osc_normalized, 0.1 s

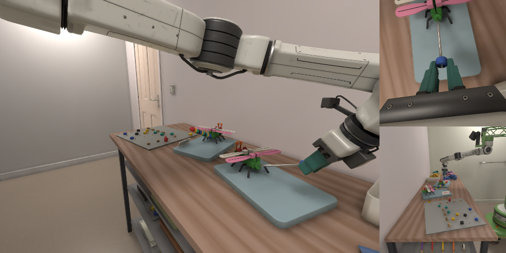R 911 28 127, -7 60 -80, 99 11 0, 21. Base. Camera 524 -268 325, 26 94 -23, 96 -27 -1

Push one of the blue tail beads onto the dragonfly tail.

[-0.001, 0.009, -0.006, 0.000, 0.000, 0.000, 0.71, 0.000, 0.000, 0.000]
